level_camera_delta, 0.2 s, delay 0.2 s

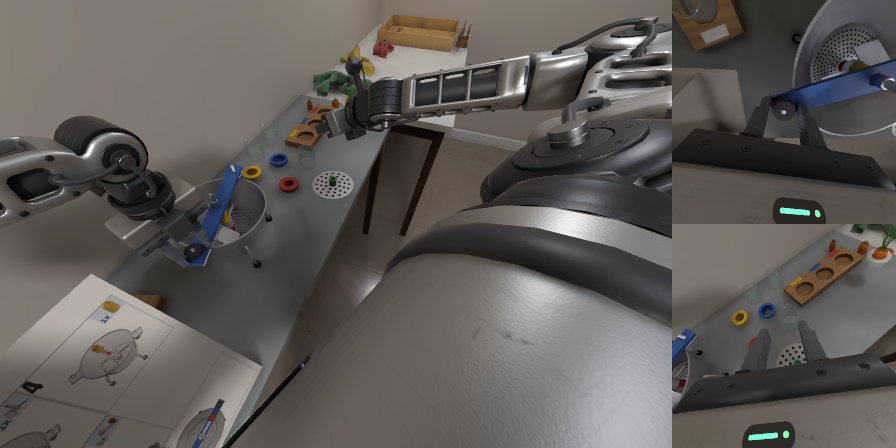R -19 323 559, -51 58 64, 78 0 63, 40. L -256 371 230, 0 100 0, 54 0 84, 38. Base. Head -46 52. Camera 513, 0 79 61, 100 0 0

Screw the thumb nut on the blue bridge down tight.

R500500500 L500500500499396500500 B500500500 E500500
